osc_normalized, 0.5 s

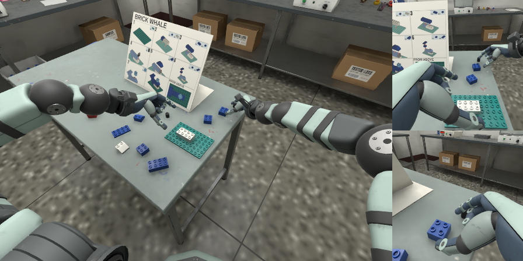R 680 66 844, 11 71 -70, 99 -16 0, 35, tips 13 6 105, 13 72 106, 5 36 63, -8 34 55. L 466 226 952, 8 -71 -70, -99 -11 0, 53, tips 12 5 104, 13 -84 105, 5 -37 62, -9 -34 55. Base. Camera 128 27 1331, 62 21 -76, 32 -95 0

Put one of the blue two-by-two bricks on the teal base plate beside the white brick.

[0.033, 0.135, -0.152, -0.002, 0.001, 0.014, 0.64, -0.001, 0.094, -0.001, 0.000, -0.088, 0.000, 0.000, 0.000, 0.000, 0.000, 0.000, 0.000, 0.000, 0.000, 0.000, 0.000, 0.000, 0.000, -0.30, 0.000, 0.000, 0.000, 0.000, 0.000, 0.000, 0.000, 0.000, 0.000, 0.000, 0.000, 0.000, 0.000, 0.000, 0.000]
